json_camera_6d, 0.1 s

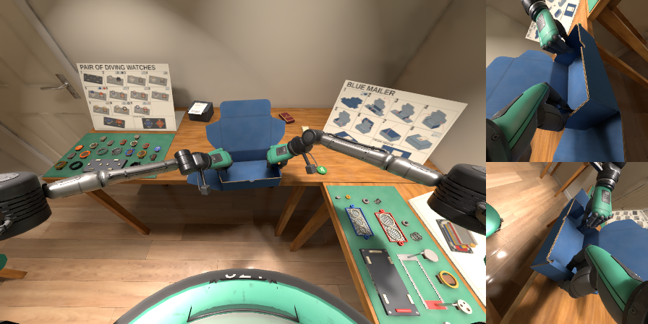R 131 26 687, 5 46 89, -100 1 5, 1, tips 15 31 125, 18 49 121, 7 46 59, -10 43 56, -22 42 51. L -76 25 694, 0 29 96, -89 43 -13, 0, tips 15 -42 123, 16 -53 125, 6 -45 63, -10 -43 56, -22 -42 51. Base. Head 0 48. Camera 1450, 0 -66 -75
{"right": {"position": [0.131, 0.026, 0.687], "rotation": [-0.010, 0.888, -0.461, -0.999, 0.014, 0.049], "gripper": 0.001, "thumb": [0.015, 0.031, 0.125], "index": [0.018, 0.049, 0.121], "middle": [0.007, 0.046, 0.059], "ring": [-0.010, 0.043, 0.056], "little": [-0.022, 0.042, 0.051]}, "left": {"position": [-0.076, 0.025, 0.694], "rotation": [0.446, 0.857, -0.257, -0.895, 0.428, -0.126], "gripper": 0.000, "thumb": [0.015, -0.042, 0.123], "index": [0.016, -0.053, 0.125], "middle": [0.006, -0.045, 0.063], "ring": [-0.010, -0.043, 0.056], "little": [-0.022, -0.042, 0.051]}, "base": [0.000, 0.000, 0.000], "head": [0.001, 0.838]}

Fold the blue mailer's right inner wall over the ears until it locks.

{"right": {"position": [0.137, 0.039, 0.705], "rotation": [-0.013, 0.878, -0.478, -0.999, 0.004, 0.034], "gripper": 0.000, "thumb": [0.018, 0.059, 0.114], "index": [0.020, 0.041, 0.116], "middle": [0.007, 0.045, 0.063], "ring": [-0.010, 0.042, 0.056], "little": [-0.022, 0.042, 0.051]}, "left": {"position": [-0.075, 0.028, 0.700], "rotation": [0.447, 0.856, -0.259, -0.894, 0.428, -0.131], "gripper": 0.000, "thumb": [0.024, -0.069, 0.109], "index": [0.023, -0.028, 0.111], "middle": [0.006, -0.045, 0.063], "ring": [-0.010, -0.043, 0.056], "little": [-0.022, -0.042, 0.050]}, "base": [0.000, 0.000, 0.000], "head": [0.001, 0.837]}
